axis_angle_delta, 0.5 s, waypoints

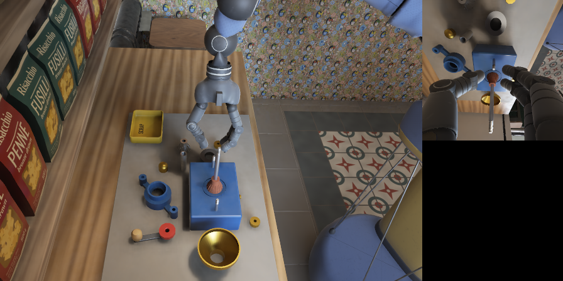R 770 -236 172, 10 29 -95, -95 31 -1, 32, tips 0 -27 176, 15 28 178, -15 27 178. Camera 1049 344 843, -29 -63 -72, -93 36 7

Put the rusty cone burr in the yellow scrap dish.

position: 2.4 7.4 4.1; rotation: -0.90 0.44 -0.01 0.5; gripper: 1.6; thumb: 0.0 0.5 0.0; index: 0.0 -0.5 0.0; middle: 0.0 -0.7 0.0
